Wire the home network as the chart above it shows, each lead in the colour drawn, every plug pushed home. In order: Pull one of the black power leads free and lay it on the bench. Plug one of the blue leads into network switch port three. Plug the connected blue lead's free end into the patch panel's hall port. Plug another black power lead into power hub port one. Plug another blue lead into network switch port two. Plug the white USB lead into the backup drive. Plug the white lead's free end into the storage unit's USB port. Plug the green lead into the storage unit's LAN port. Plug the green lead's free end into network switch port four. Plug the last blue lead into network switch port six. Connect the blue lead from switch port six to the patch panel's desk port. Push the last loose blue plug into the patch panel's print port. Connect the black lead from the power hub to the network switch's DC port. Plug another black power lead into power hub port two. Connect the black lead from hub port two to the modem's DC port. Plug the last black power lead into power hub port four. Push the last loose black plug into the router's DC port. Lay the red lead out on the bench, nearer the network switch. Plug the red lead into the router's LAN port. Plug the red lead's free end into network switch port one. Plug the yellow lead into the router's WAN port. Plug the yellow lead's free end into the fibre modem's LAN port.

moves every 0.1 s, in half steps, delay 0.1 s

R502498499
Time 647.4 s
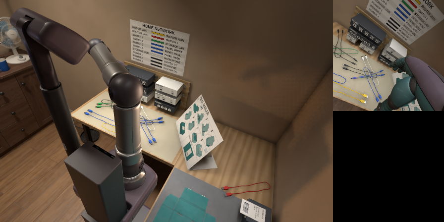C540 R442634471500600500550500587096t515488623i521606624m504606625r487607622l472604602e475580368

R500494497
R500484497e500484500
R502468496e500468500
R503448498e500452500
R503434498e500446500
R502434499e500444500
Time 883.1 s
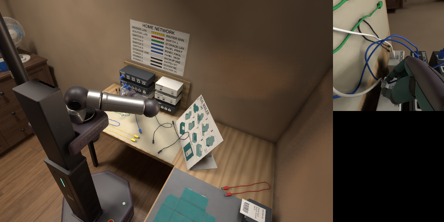C540 R453733562529568568413490548003t514532624i516556625m506545563r490543556l478542551e490659442

R506494508485496503500
R505490511476496507500
R506490508481498504500
R503496505498498497500
R503504501516500491500
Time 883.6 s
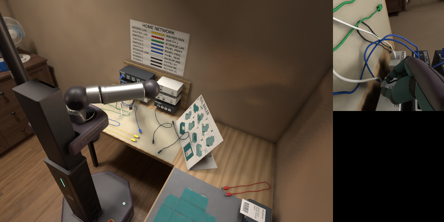C540 R453733562526575561412493547003t515532624i516556625m506545563r490543556l478542551e488636458

R503510501525500487500
R505506504
R506498508503500498500
R505492511492500503500
hold
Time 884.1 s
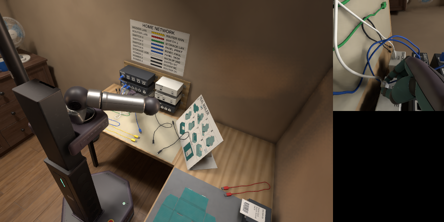C540 R453733562529569567411493546003t515532624i517556625m506545563r490543556l478542551e490650448

hold
hold
hold
hold
R505504507511500495500
R505506507518500490500
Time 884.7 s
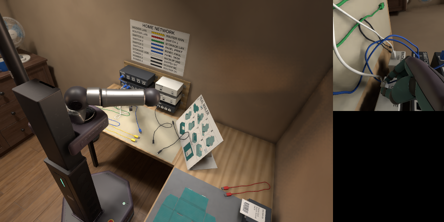C540 R453733563528570565412493546003t515532625i517556625m506545563r490543556l478542551e490646450

R506504508509500496500
R507496510492500503500
R508490512476500512500
R509486513470502513500
R507490510487502506500
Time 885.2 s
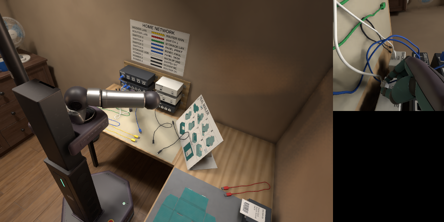C540 R453733563527572564411493546003t515532624i517556625m506545563r490543556l478542551e487635459

R503500505509502496500
R503510501527500486500
R506512501533500484500
R507502507516500491500
R507494510494500502500
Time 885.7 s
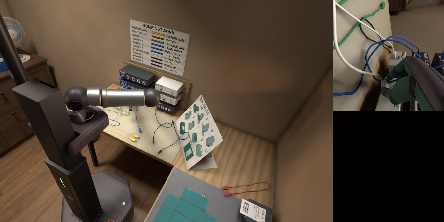C540 R453733563530566569411493546003t515533624i516556626m506545563r490543556l478542551e490657444

R507488514476500512500i507465480
R509486513473502514500
R506490508487502506500
R505496504507502495500
R503502501513500494500
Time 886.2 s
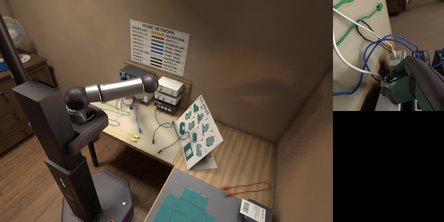C540 R453732563526575561412493547003t516532624i516556625m506545563r490543556l478542551e487633461

R506502501511500495500
hold
hold
hold
hold
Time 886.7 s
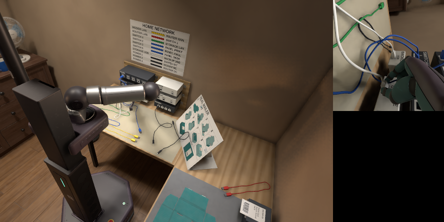C540 R453733563528571565412493546003t515532624i516556626m506545563r490543556l478542551e489640455

R501498502t504534485i506468483m500500501l500500501
R500496500t502520493i503483492m500498503r500498503l501498502
R501496497t500502499i500502499m500500506r500499505l501497505
Rt500496500i499509500m500499506r500498506l501498507
R499498498t500495500i498509500
Rt499495500i498508500m500500502r500500502
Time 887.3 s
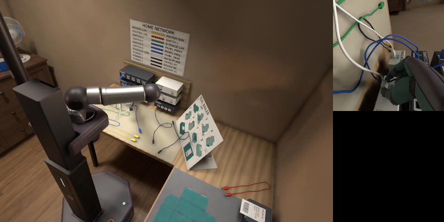C540 R454732563529570565412493546009t515530624i516564625m506543570r490541562l479539558e489641454

Rt500498500i499502500m500500502r500500502l500500502
Rm500500502r500500502
R497502495499500498500i500498500m500500502r500500502
R493506490495498496500m500500502r500500502e501530477
R484510484492498496500m500500502e505592441
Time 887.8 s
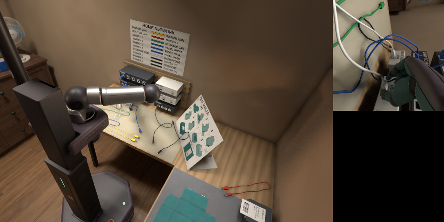C540 R453733562529571564412494546012t515528624i515566625m507543572r490541565l479539560e490643452

R486504480494498495500m500500502e498638409
R488502476494498495500e493630412
R494496477495498493500
R496498483
hold
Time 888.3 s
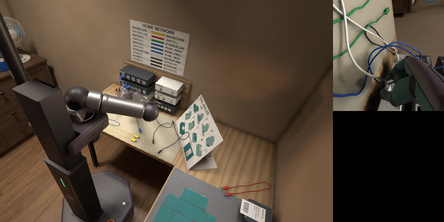C540 R451734558531572562411499545012t515528624i515566625m507543574r490541566l479539560e489662439

hold
hold
R499498498498500501500t500505500i501495500
Rt500509500
Rt500504500i501495500
Rt500504500i500495500
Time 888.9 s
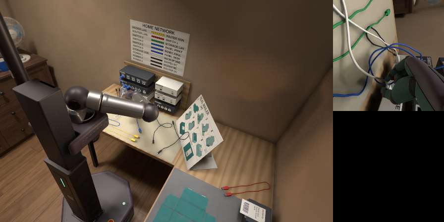C540 R451734558531573561411500545003t515534624i516561625m507543574r490541566l479539560e489661439

Rt500502499i500497499
R500500500t501514496i502487495m500500498r500500498l500501498
R501498502t500504499i500495499m499500500r499500500l500500499
R502498503t501514495i502486495m500500498r500500498l500500498
R505496507502500499500t503525488i505475487m500500497r500500497l501500497
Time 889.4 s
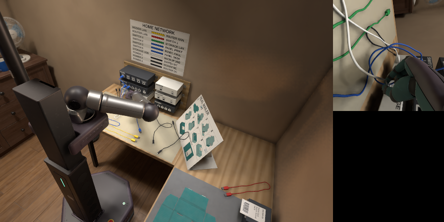C540 R451734558530573561411500545000t516539623i517553624m506543573r490540564l478539558e489661439

R506496508t504529485i506472484
R508496512t503526488i505475487m500500497r500500497l501501497
R511496512t502523489i504478488m500500497r500500497
R512496514t502522490i504479489m500500497l500501498
R512496514t501519492i503481491m500500497r500500497l500500498
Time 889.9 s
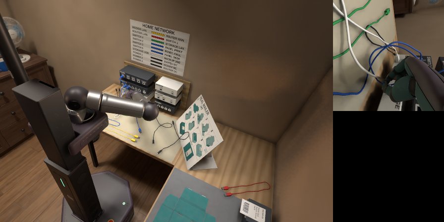C540 R452734559530573561411500545000t517540623i518553624m506543568r490540560l479540554e489660441

Rt500517493i502483492m500500497l500500498
Rt500516494i502484493m500500497r500501497l500501498
Rt500515495i501485494m500500497
Rt499514495i498486494m500501498l500501499
Rt498513495r499501499
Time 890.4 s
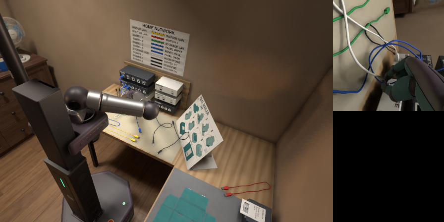C540 R453734559530573561411500545000t519541623i520554625m506544563r490541557l478541551e489660441

Rt498511496i498486494m500501499
R503496505t498508497i500488495m500501500r500501500
R499496498t497499500i499499499m500500502r500499504l500500502
R499494496t497489501i498510501m500499508r500498508l501497505
R497496495t497486501i498513501m500499507l500498504
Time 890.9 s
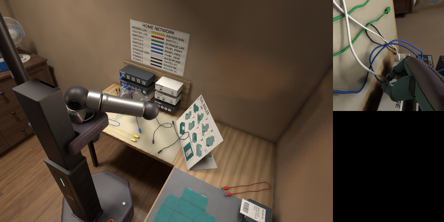C540 R453734559531573561411500545000t517539623i517555624m507544566r490541560l478540554e489660441

Rt498488501i498513501m500500504l500499503
Rm500500502r500500502l500500502
R496492491i499502500m500500502r500500502
R491478480m500500502l501500502
R483460461m500500502
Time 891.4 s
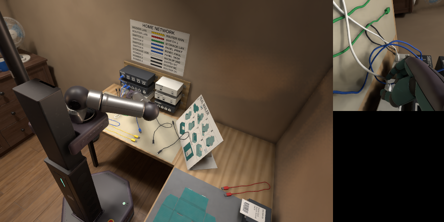C540 R452733558531573562411500545014t515527624i515568625m507544572r490540566l478539558e489660439

R474440445t500501500i500499500m500500502l500500502
R466426434
R460418428l500500501
R459416426
R457414428
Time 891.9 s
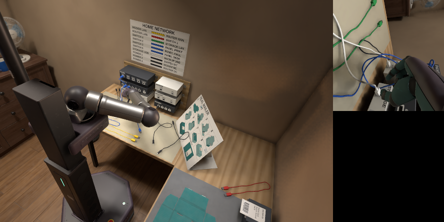C540 R446719546531572562411500545013t515528624i515567625m507544574r490540566l478539560e490660425

R460420432
R465428439
R474446452
R484466470
hold
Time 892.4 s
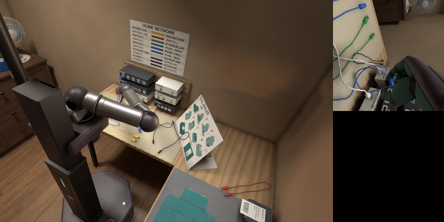C540 R439705534531572562411500545013t515528624i515567625m507544574r490540566l478539560e489656415

hold
hold
R478494496500492500500
R455490492498482501500
R442488489497468499500
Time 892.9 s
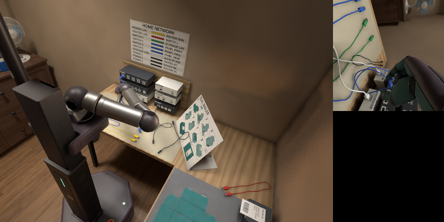C540 R437704534529573562409500542013t515528624i515567625m507544574r490540566l478539560e490654416

R443488488496458501500e515412543
R449490489496454501500e512430538
R453490491497452502500e505480528
R454488493498450501500e500528522
R451486493498448501500e498558521
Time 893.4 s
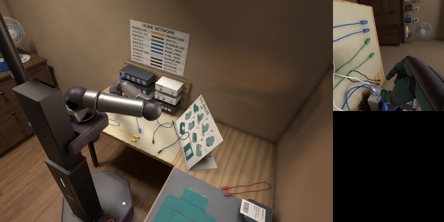C540 R425703532509575566401501512013t515528624i515567625m507544574r490540566l478539560e492644422

R450486491498448501500e496558529
R450486491497448502500e496550539
R451488493496450501500e497538548
R452490494496450501500e497526558
R452492494497450499500e493520568
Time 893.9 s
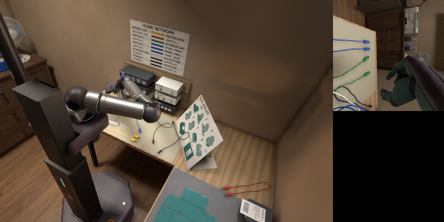C540 R415700531485576563403500477013t515528624i515567625m507544574r490540566l478539560e491654430

R452492497497450499500e492516573
R450494498496450498500
R450496501496450498500
R451500503496450498500
R451502507499450498500
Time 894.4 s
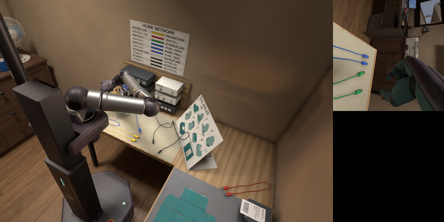C540 R404699530465578552417500444013t515528624i515567625m507544574r490540566l478539560e489656446

R452504509499450498500
R451506510498450497500
R450510513498450497500
R451512514498450497500
R454514518498450497500
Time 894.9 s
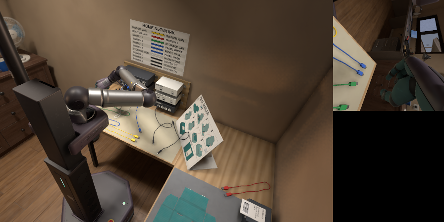C540 R394701532450579536442500419013t515528624i515567625m507544574r490540566l478539560e483656466

R455516519498450497500
R454518522498450497500
R454520522499450498500
R450524523501450497500e422506595
R447532525501452497500
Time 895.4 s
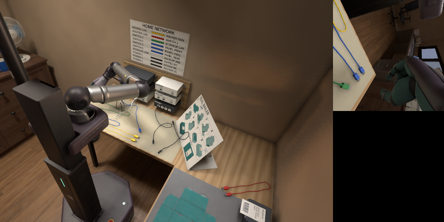C540 R383706536442580513477500403013t515528624i515567625m507544574r490540566l478539560e471656485

R442558528501464497500
R445586529501478497500
R467612523
R496622515
R528612505
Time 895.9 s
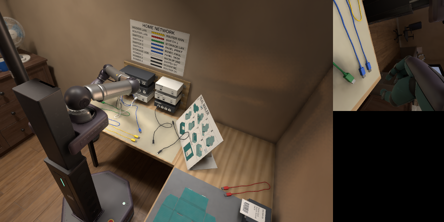C540 R375722541442581505490500400013t515528624i515567625m507544574r490540566l478539560e457662497

R543592499
R538558495
R522528497500500500500
hold
R503500498
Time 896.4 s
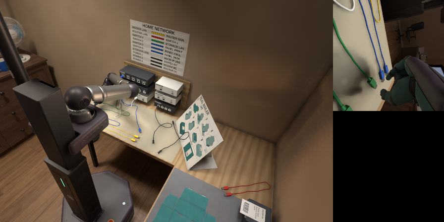C540 R381735541441581506490500400013t515528624i515567625m507544574r490540566l478539560e456667495

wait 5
R503498498
hold
hold
R501524497
R499548496
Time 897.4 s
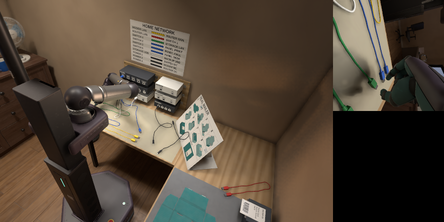C540 R382735541442581505490500400013t515528624i515567625m507544574r490540566l478539560e457668495

R497562495
R498554497
R499534498
hold
hold
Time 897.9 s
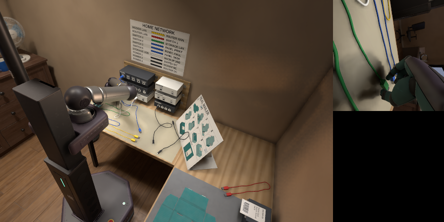C540 R381745541441581505490499400013t515528624i515567625m507544574r490540566l478539560e454672495

R502500496
hold
hold
R501498497t500504500i500496500
hold
Ri500495500
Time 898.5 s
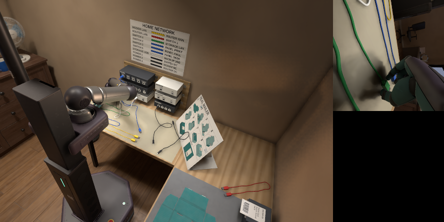C540 R382745541442581505490500400010t515529624i515565625m507544574r490540566l478539560e454672495

Rt500503500i500495500
Rt500503500i501495500
Rt500503500i501495500
Rt500502500i500496499
Rt501506498i501493497m500500498r500501498l501500498
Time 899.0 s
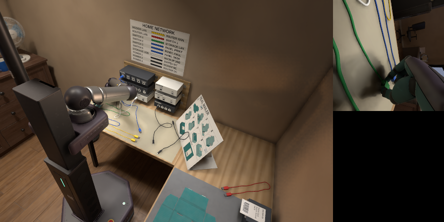C540 R381745541442581505490499400005t515532624i516560626m507544574r490540566l478539560e454672495

Rt501511497i502489496m500500497r500500497
Rt501509497i501492497m500500497r500500497l501500497
Rt501505499i501496499m500500497r500500497
Rt500504499i500497499m500500497r500500497l500500498
Rm500500497l500500498
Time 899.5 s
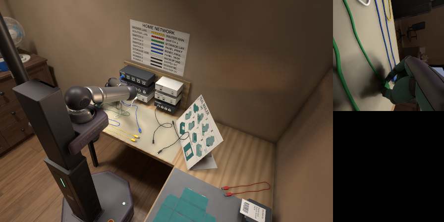C540 R381745541442581505490500400005t515532624i516560625m507544569r490540561l479539556e454672495

Rm500500497r500501498l500501498
hold
hold
R501466497t501508498i501492498r500501499e509492496
R501434497500502500500t502511497i502489497m500500498r500501498l500501498
R498394497500508500500i502489496
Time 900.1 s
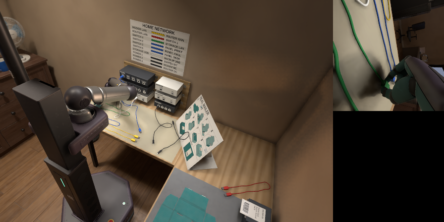C540 R381741541442581505490499401004t515533624i516559625m507544566r490542559l479541553e455671495

R495374496500516500500t501512496i502488496m500501498r500501498l500501498
R489362491500526500500m500501498
R485358489501534502500t501514496i502487496r499501498
R477358484501540502500t501516495i502484495l500500499
R474358484501542502500t502519494i503481493e551448465
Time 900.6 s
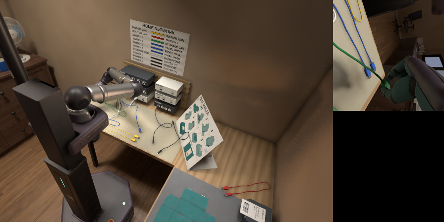C540 R379715540444581516472500404004t515533624i516559626m507545563r490543556l478542551e465660490

R470358484500544500500t502521492i504479491e545448466
R469358483500544500500t503523491i505476490
R469358483498544501500t503526489i505474488
R470360482499544503500
R475360478499544503500
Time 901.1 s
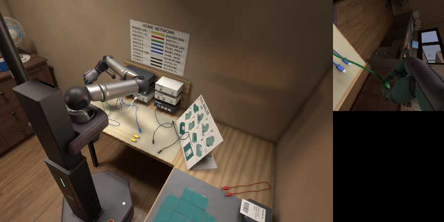C540 R373686538452581533444500417003t515534624i516559626m507545563r490543556l478542551e473647484

R485362474501546502500
R501364463501546502500
R521372449500546500500e542416424
R542382437500544500500e548422401
R557394428500544500500
